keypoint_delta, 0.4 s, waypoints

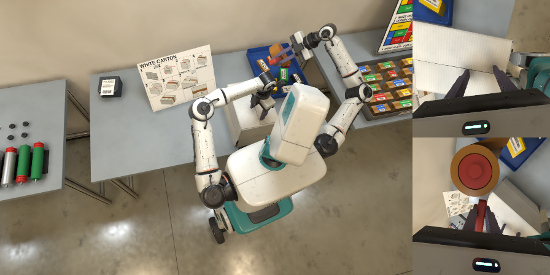R 354 914 847, -64 76 8, 46 47 -75, 22. L 269 1029 623, 7 100 5, 51 1 -86, 70. Base. Camera 1264, 1 91 42, 100 -1 0

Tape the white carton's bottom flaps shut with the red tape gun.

R442445554471468458446445487 L499507500501500501502500502 B500500500
